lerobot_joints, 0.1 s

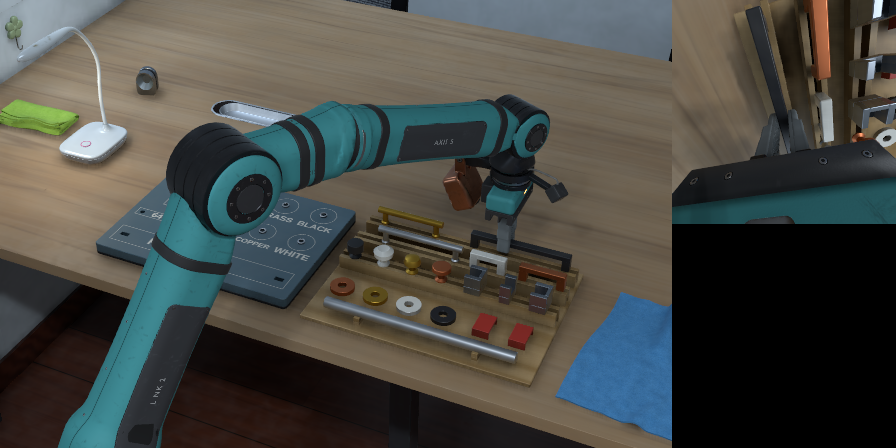R joints 36 25 82 0 72 -117, 735 -491 809, -1 0 -100, -99 16 1, 13. Camera -801 -661 1935, 78 24 -58, 28 -96 -2
{"j1.pos": 36.0, "j2.pos": 25.3, "j3.pos": 82.2, "j4.pos": -0.3, "j5.pos": 72.5, "j6.pos": -116.6, "grip.pos": 12}

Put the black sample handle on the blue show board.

{"j1.pos": 36.0, "j2.pos": 24.8, "j3.pos": 81.0, "j4.pos": -0.2, "j5.pos": 74.1, "j6.pos": -116.7, "grip.pos": 0}
